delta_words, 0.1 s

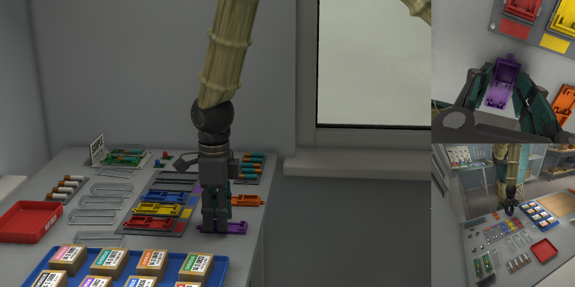R -20 626 1229, 1 100 0, 16 0 99, 46. Base. Camera 655, -1 35 94, 100 4 0

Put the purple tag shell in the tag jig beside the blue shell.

R down 3 tipaway 0 B500500500
